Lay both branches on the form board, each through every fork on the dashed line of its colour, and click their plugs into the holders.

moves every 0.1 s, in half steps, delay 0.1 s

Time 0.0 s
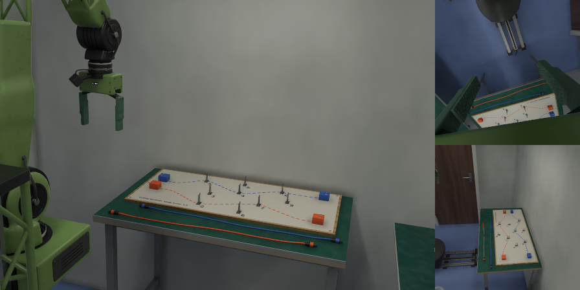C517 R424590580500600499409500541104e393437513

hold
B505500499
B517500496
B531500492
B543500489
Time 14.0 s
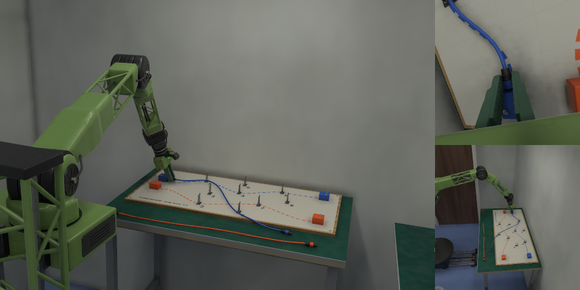C517 R458710787533593512471522407016e424569698

R498500501
R500500500
R500500500
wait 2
R500500500500500500500 B500500500
hold
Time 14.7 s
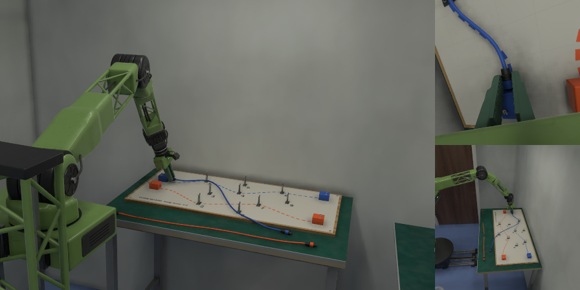C517 R458710787533594513471523407016e424569698

hold
hold
R500500500
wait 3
R500500500500500500512
hold
hold
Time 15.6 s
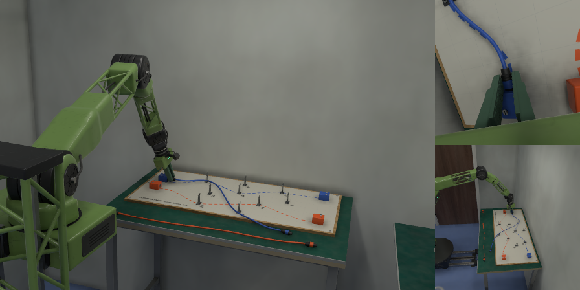C517 R458710787533594513471523407020e424569698

hold
R498494499500500500504
R491472493499502502500
R488446484499502502504
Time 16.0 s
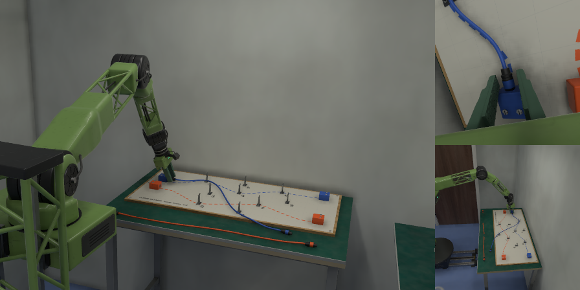C517 R457709787533594512471522407032e424567698

R493428467
R505430447498498501500
R525450428496498501500
R543472415494498500500
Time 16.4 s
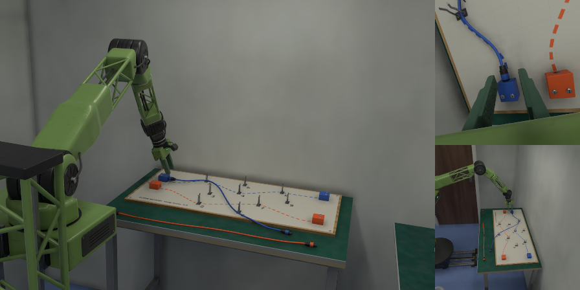C517 R457694778532594512471522407036e425548692

R551488410493498502500
R554492412493498502500
R555494410493498502500
R554494412493500502500
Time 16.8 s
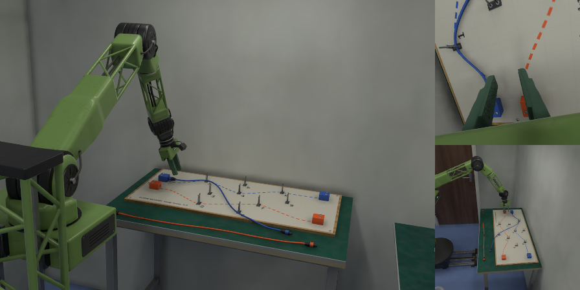C517 R469692758531595509473517405036e435537685

R554496412494500500500
R554498412494498500500
R552500411
R554500412495498503500
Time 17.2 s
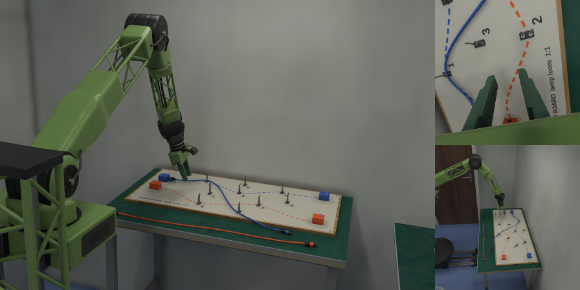C517 R479691740530595505474514405036e443532680

R552502411493498502500
R554504412491498502500
R554504412
R555506410494498500500
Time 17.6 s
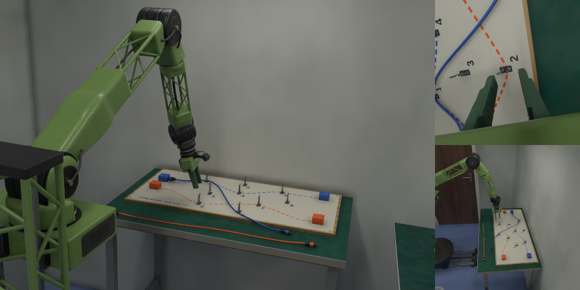C517 R493691718529596502475509404036e457525671

R552506411493498502500
R552508413493498502500
R551508415494498500500
R547506424494498500500
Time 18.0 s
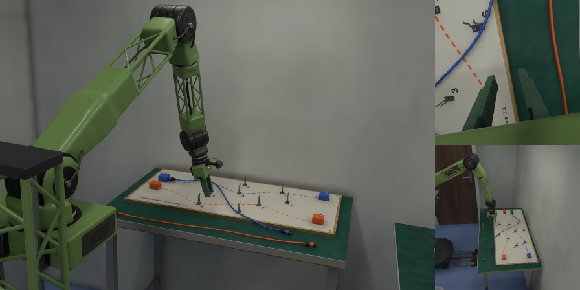C517 R503693701528596498476505403036e467523665

R535504441
R524504459
R512502479498500499500
hold
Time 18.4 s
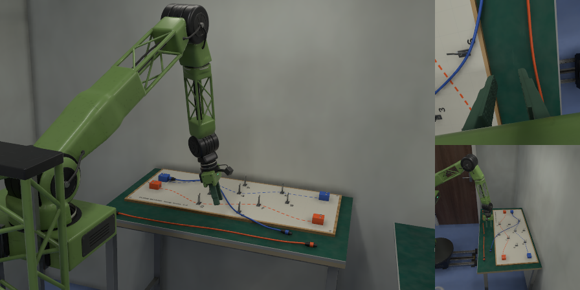C517 R511694687527596496477503403036e476523660

hold
hold
B501500499
B508501489
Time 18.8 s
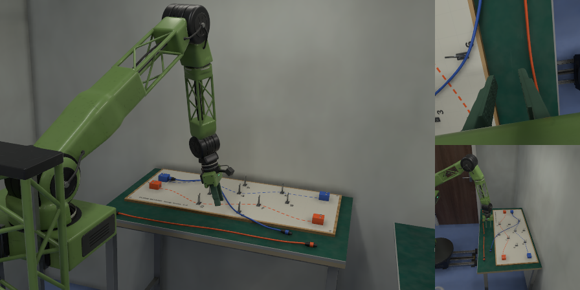C517 R512694686527596496477502403036e476523659

B519501473
B532502457
B541504444
B546506437
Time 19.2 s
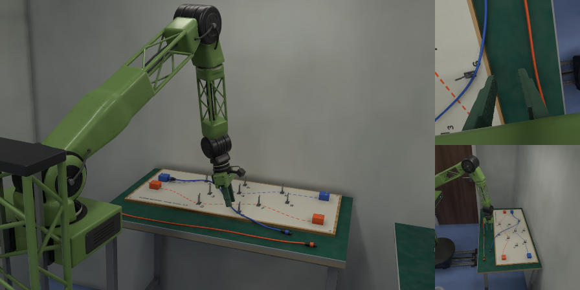C517 R526694684527596493470502405036e489523660

B545508437
B541509442
B533510452
B523508466
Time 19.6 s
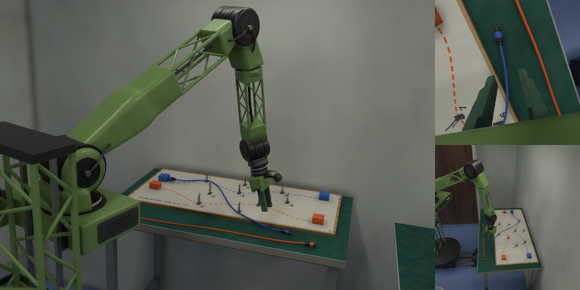C517 R563694674525596488451502413036e524523658

R498498499 B511503484
hold
hold
hold
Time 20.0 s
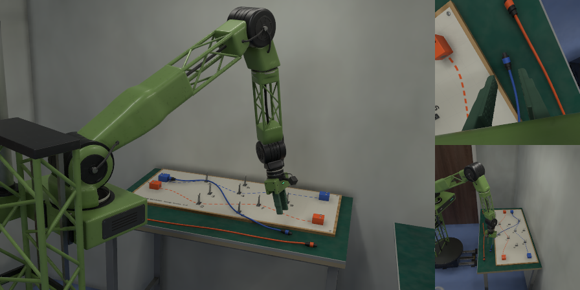C517 R570694671524596487447502415036e528522658

hold
hold
R507528498500498500495
R516554496500494500492
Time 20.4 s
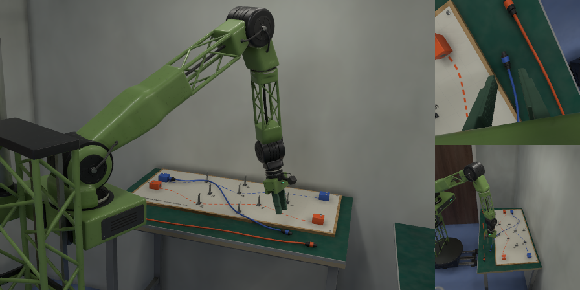C517 R570694671525596487447502415036e529525658

R518560497
R513550498500496500500
R511544497
R512540495
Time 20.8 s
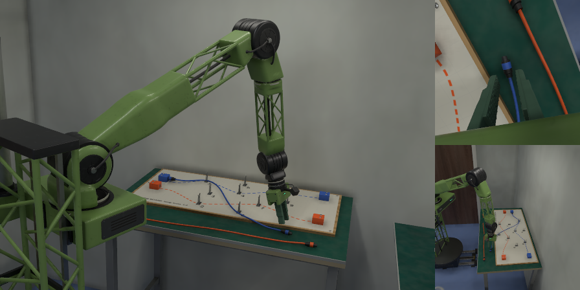C517 R573705671525596487450501413028e534533659

R510536495
R509532496501500498494
R507522498
hold
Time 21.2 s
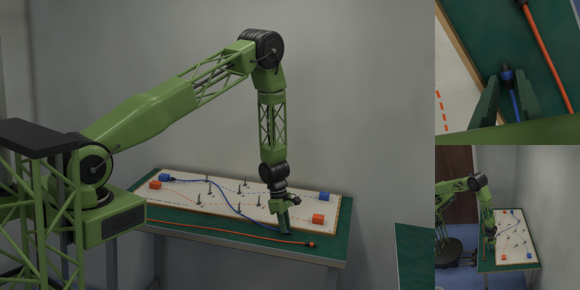C517 R575714670525596488450502413026e538541660

hold
R500500500500500500497
hold
hold
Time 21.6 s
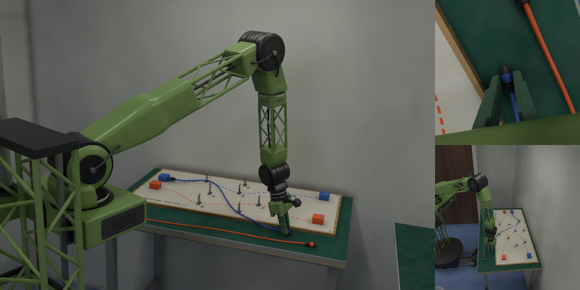C517 R576715669525596488450502413019e538542660

R500500500500500500481
hold
hold
hold
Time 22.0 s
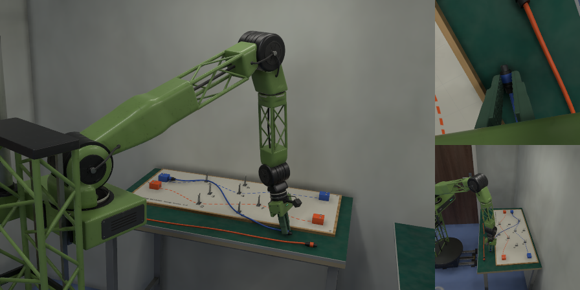C517 R576715669525596488450502413016e538542660

hold
hold
R497470497
R493438494502500501500
R488412490502500499500
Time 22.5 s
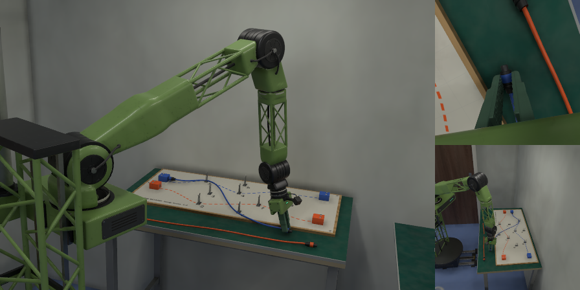C517 R575708669525596488450503413015e536535658

R484404489
R474400490500500500500
R462402495
R448410500500500500500
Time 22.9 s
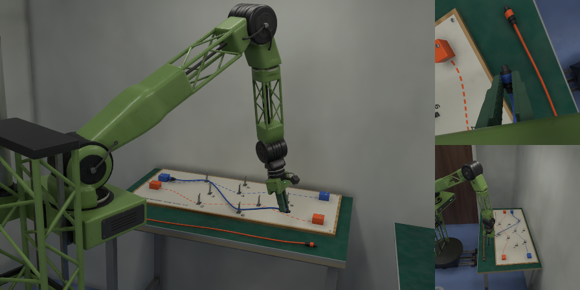C517 R569686667526596489450504413015e526515653

R441414504
R458414509
R486416513
R532432518502500501500
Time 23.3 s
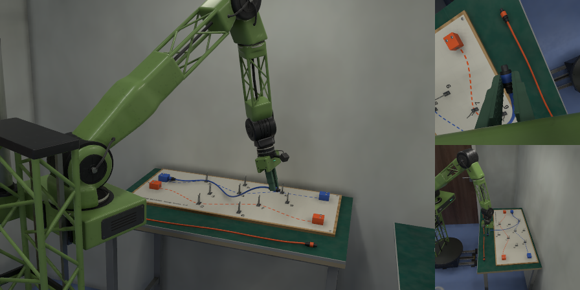C517 R561669669527596489451504413015e515502650

R573450527504500499500
R592466543507500496500
R592476557510500495500
R589480567510500493500
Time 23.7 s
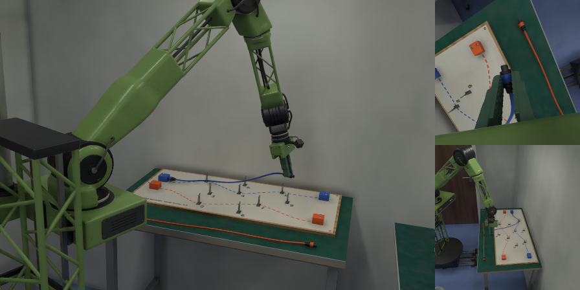C517 R579658678528596494450509414015e515498645

R589488567510498493500
R586504562513498491500
R582518555513500491500
R565526541510500495500
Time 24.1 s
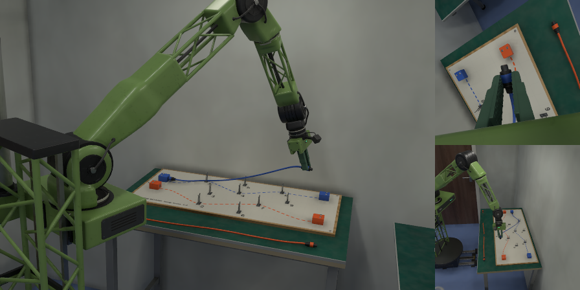C517 R596658690533594501451518414015e520503647

R546522528505498495500
R525512513
hold
hold
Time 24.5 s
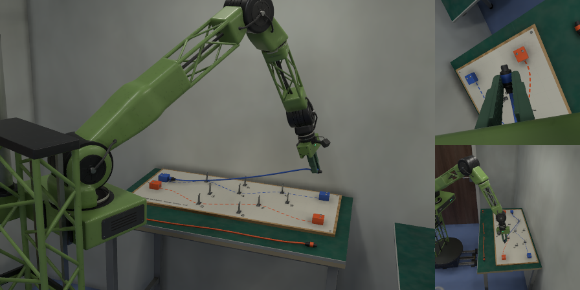C517 R604661696535594504452522415015e525511649

hold
hold
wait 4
R515522504502500501500
R529546508502500499500
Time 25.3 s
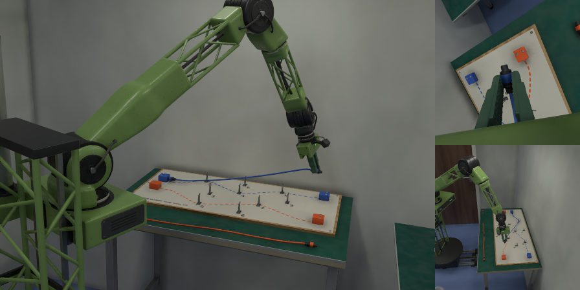C517 R604661695535594504452522415015e525511649

R530562504
R521560498
R517562492
R517566490
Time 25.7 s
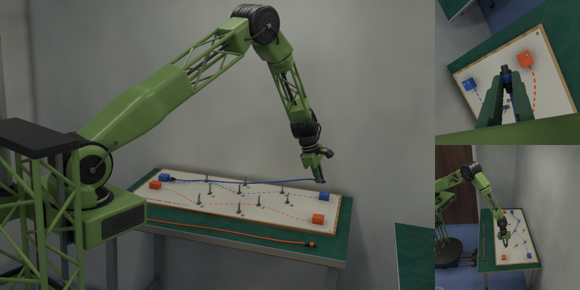C517 R610675696536593505452523415015e533524652

R516566494
R513566498
R513566499
R512564501
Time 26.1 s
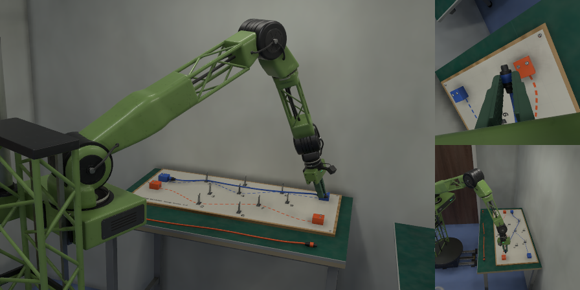C517 R613690695535593505452523415015e540536654

R510558501
R509544505502500501500
R512504518
R513464535502498499500
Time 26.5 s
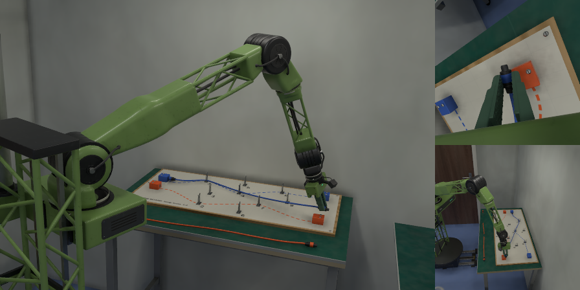C517 R615701695535593506452523415015e543544656

R516438552503494497500
R523432565502494499500
R530440577502494499500
R534454585502492499500
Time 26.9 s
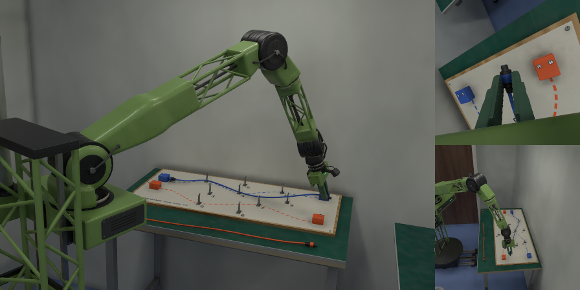C517 R620688708536593509456525414015e538540659

R536470591504492499500
R537480598505492497500
R534488601505492497500
R527494603505492497500
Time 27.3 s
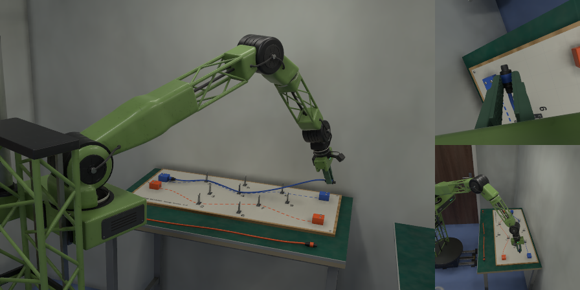C517 R628682729536592513461528412015e537550666

R520494604507492496500
R515494606510492495500
R510502603512492495500
R508512596512492495500
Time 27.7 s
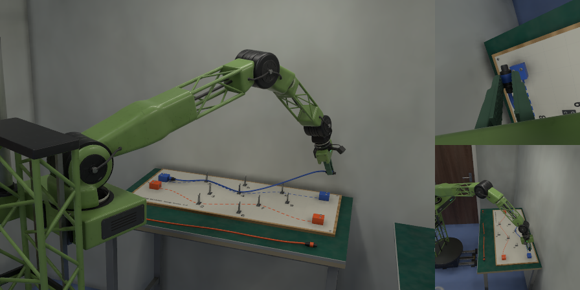C517 R632680753537591520467533411015e536564675

R508514575512494495500
R506514554509496496500
R502506528
R502502509
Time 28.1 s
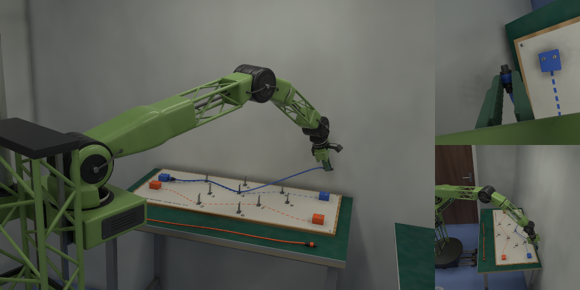C517 R633683767538588527472539413015e535573679

hold
hold
hold
hold
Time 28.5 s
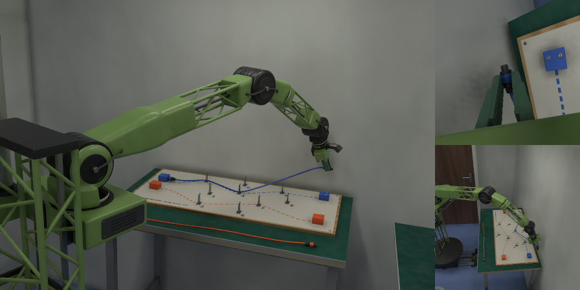C517 R634683768538588528472540413015e535574679

R507524498500506500500
R512548495500512500500
R516560496500514500500
R516554496501512498500
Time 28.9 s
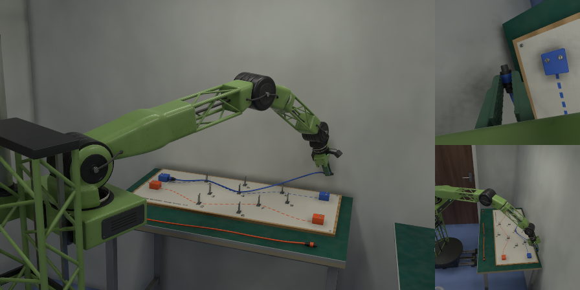C517 R636692767540588525466540415015e536582680

R512560495496502499500
R509562496494494500500
R509552498495492503500
R507540498498492501500
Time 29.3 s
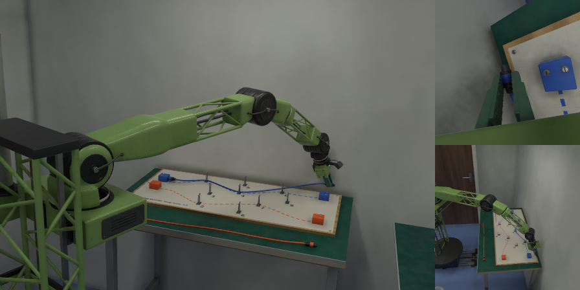C517 R638705766539589523467536413015e538597681

R504524499498496499500
R498508501500498500500
R476496505502494501500
R450494509502488499500
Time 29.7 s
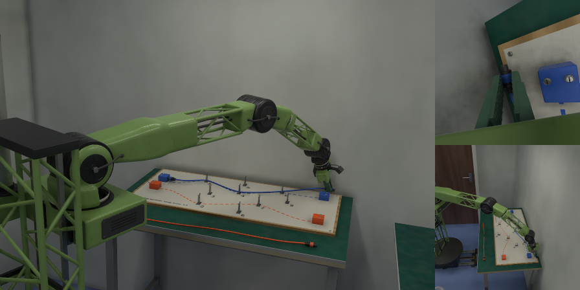C517 R636708767538589524470536412015e538597681

R432492512502484499500
R427494508502484501500
R438502491498490501500
R453508474491498504500
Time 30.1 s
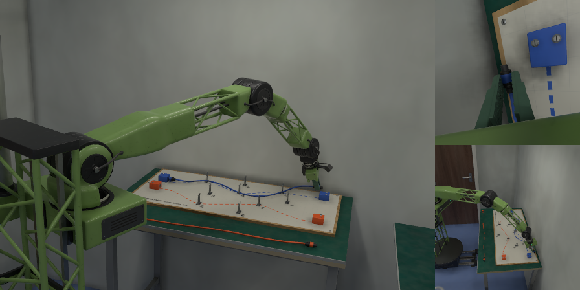C517 R622707767536589529480537409015e533582683

R470514460486506504500
R482516453484512506500
R487514457484512504500
R491510466487508502500
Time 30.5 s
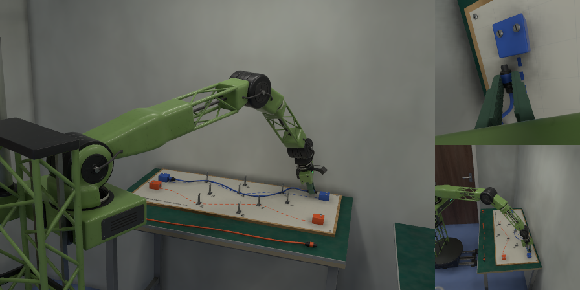C517 R617710758535592517473527408015e532578684

R493504481493504502500
R498502493498502501500
hold
hold
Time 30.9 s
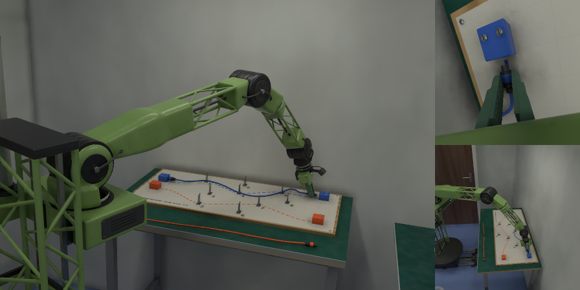C517 R616711756534593513471524407015e532578684

hold
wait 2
R507500498
R513500498
R514500496
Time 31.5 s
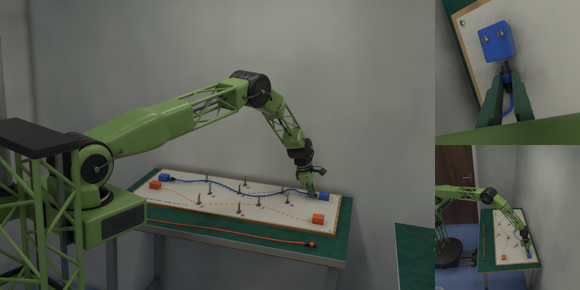C517 R617711755534593513471523407015e532579683

R511498497
R511498497
R514500496500500500500
R514500496
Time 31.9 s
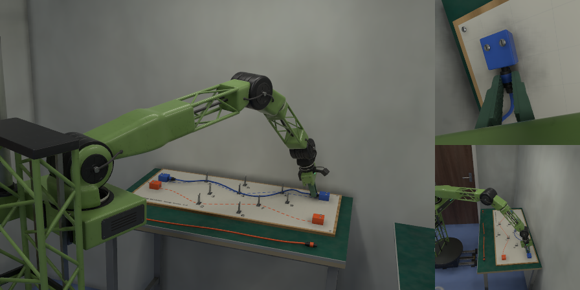C517 R619710755533593513471523407015e533580683

R516500496
R518500497
R520500495
hold
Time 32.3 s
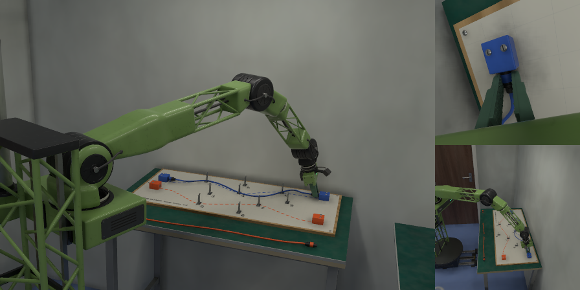C517 R620710754533594513471523407015e534581682

hold
R509500498
R504500501
R500500500
R498500499
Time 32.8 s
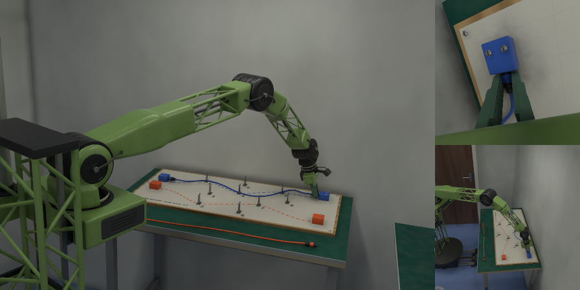C517 R620710754533593513471523407015e534581682

hold
hold
R500500500500500500500
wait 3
R500500500
hold
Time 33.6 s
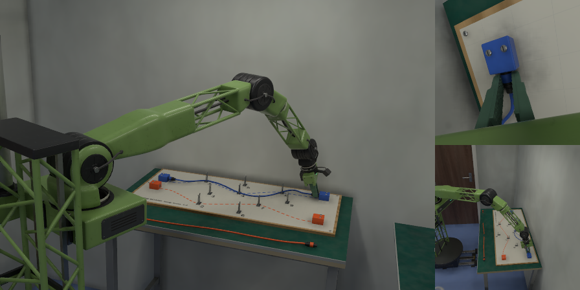C517 R621711754534593513471524407015e534580682

hold
hold
R499500502500500500512
hold
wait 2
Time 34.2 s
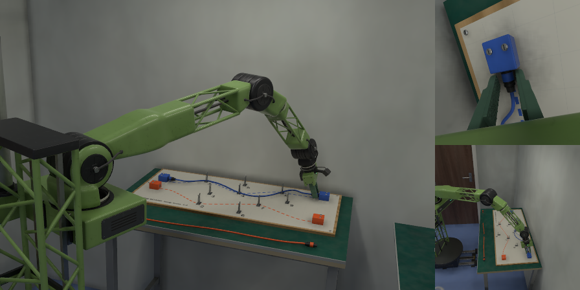C517 R620711755534593513471524407027e534580682

R497494497500500500504
R487470494
R473446492500500500505
R454432487
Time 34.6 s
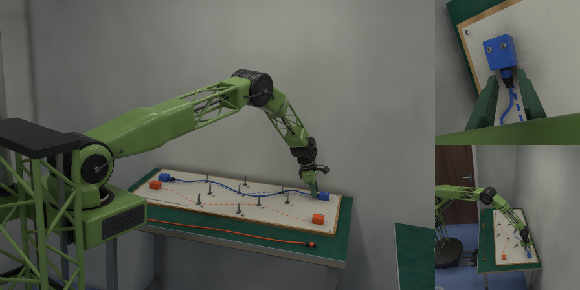C517 R617704754534593514471524407036e532572682

R435436481498502501500
R417450478498508501500
R405468475499510502500
R401482474499510502500
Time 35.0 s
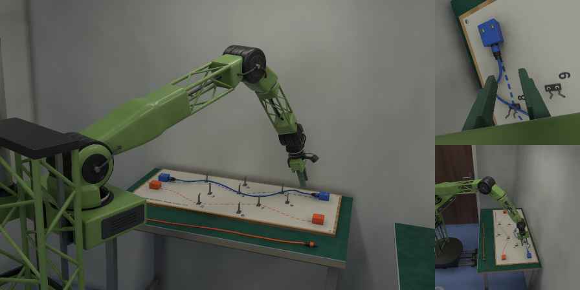C517 R603694750534593512468524408036e526556682

R399490473498510501500
R399494475498510501500
R399494475498510501500
R399494473498510501500
